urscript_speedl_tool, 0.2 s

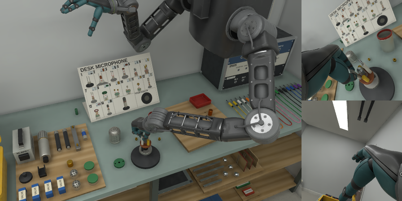R -251 380 926, -57 57 -59, -59 -79 -19, 96, tips 15 -12 123, 21 106 124, 4 106 125, -13 107 122. L -22 856 827, -4 100 4, 65 5 -76, 0, tips 15 -36 124, 16 -58 126, 7 -44 68, -10 -40 60. Base. Camera 1009, 1 62 78, 100 -2 0

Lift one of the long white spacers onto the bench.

speedl(in_tool([0.000, 0.000, 0.000, 0.00, 0.00, 0.00]), a=5) # right
rq_move(0) # right
set_thumb([0.000, 0.000, 0.000]) # right
set_index([0.000, 0.000, 0.000]) # right
set_middle([0.000, 0.000, 0.000]) # right
set_ring([0.000, 0.000, 0.000]) # right
speedl(in_tool([0.000, -0.003, -0.064, 0.00, 0.00, 0.00]), a=5) # left
rq_move(255) # left
set_thumb([0.000, 0.000, 0.000]) # left
set_index([0.000, 0.000, 0.000]) # left
set_middle([0.000, 0.000, -0.009]) # left
set_ring([0.000, -0.003, -0.005]) # left
set_base([0.000, 0.000, 0.00])
